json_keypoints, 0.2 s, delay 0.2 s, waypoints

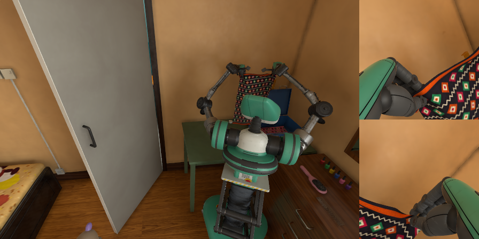R 585 -78 616, 65 -2 -76, 76 8 65, 0, tips 15 39 125, 22 51 126, 4 49 126, -12 47 122, -28 49 109. L 534 133 589, 49 -28 -83, -85 8 -53, 0, tips 14 -42 124, 24 -48 125, 4 -50 126, -13 -47 122, -28 -49 109. Base. Camera -916 87 1080, 78 32 -54, 36 -93 -3
{"right": {"points": [507.6, -74.8, 707.0, 577.8, -78.3, 609.2, 593.0, -76.7, 622.2], "thumb": [14.8, 38.8, 125.4], "index": [21.7, 51.3, 126.0], "middle": [3.9, 48.7, 126.4], "ring": [-12.4, 46.6, 121.9], "little": [-27.6, 48.8, 109.5]}, "left": {"points": [475.0, 166.1, 687.9, 525.2, 133.6, 583.4, 542.1, 132.0, 593.9], "thumb": [13.5, -41.7, 124.4], "index": [24.2, -48.0, 125.0], "middle": [4.4, -49.8, 126.2], "ring": [-12.6, -47.0, 121.8], "little": [-27.5, -48.8, 109.3]}, "base": [0.0, 0.0, 0.000]}

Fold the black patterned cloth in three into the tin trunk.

{"right": {"points": [531.9, -153.3, 710.0, 601.5, -156.2, 611.7, 616.8, -154.2, 624.5], "thumb": [18.0, 66.1, 113.8], "index": [19.6, 37.0, 120.2], "middle": [4.8, 40.1, 121.8], "little": [-27.7, 49.3, 109.5]}, "left": {"points": [479.9, 75.6, 698.5, 534.1, 52.2, 593.6, 550.7, 49.9, 604.5], "thumb": [17.8, -65.0, 113.9], "index": [19.3, -35.3, 119.0], "middle": [4.9, -40.4, 121.3], "little": [-27.5, -49.7, 109.2]}, "base": [-0.1, 0.0, -0.001]}
